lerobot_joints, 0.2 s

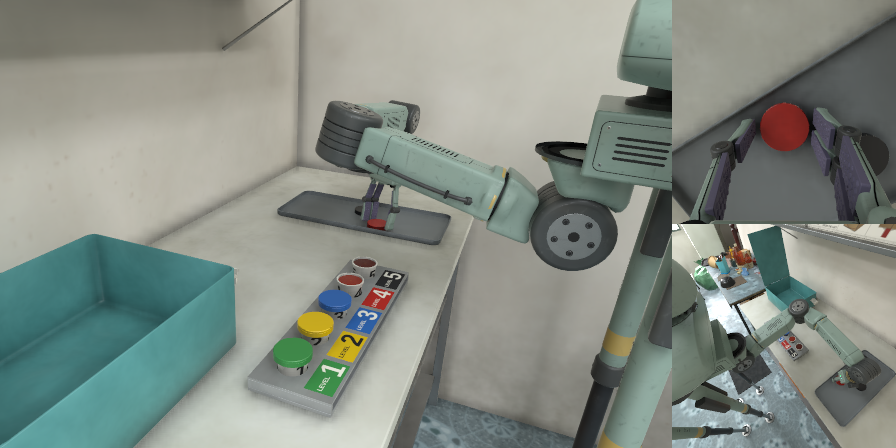R joints -11 104 93 100 81 94 -154, 638 -286 26, 7 16 -98, 91 -41 0, 62. Torso joints 588. Base. Camera 220 751 459, 43 -82 -38, -88 -48 5
{"j1.pos": -11.1, "j2.pos": 103.9, "j3.pos": 92.7, "j4.pos": 100.3, "j5.pos": 81.0, "j6.pos": 94.1, "j7.pos": -154.0, "grip.pos": 52, "t1.pos": 588.2, "forward.pos": 0.0, "left.pos": 0.0, "turn_left.pos": 0.0}

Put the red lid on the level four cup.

{"j1.pos": -11.2, "j2.pos": 103.8, "j3.pos": 92.6, "j4.pos": 100.3, "j5.pos": 81.0, "j6.pos": 93.9, "j7.pos": -154.2, "grip.pos": 42, "t1.pos": 588.2, "forward.pos": 0.2, "left.pos": 0.1, "turn_left.pos": 0.0}
